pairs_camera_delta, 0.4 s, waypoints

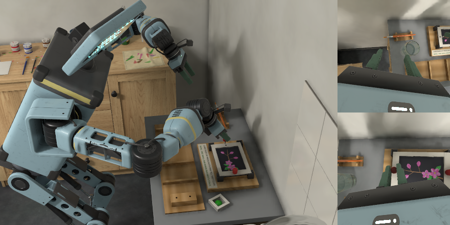R 223 94 1692, 56 52 64, 35 55 -76, 16. L 96 -154 1878, 58 72 39, -19 58 -80, 60. Base. Camera 1160, -4 -81 -58

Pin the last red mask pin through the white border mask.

R: position x=+5 y=+4 z=+5 rotation rx=+0.0 ry=+0.4 rz=+0.7 grip=-16 | L: position x=+0 y=-1 z=+0 rotation rx=-0.1 ry=-0.4 rz=-0.7
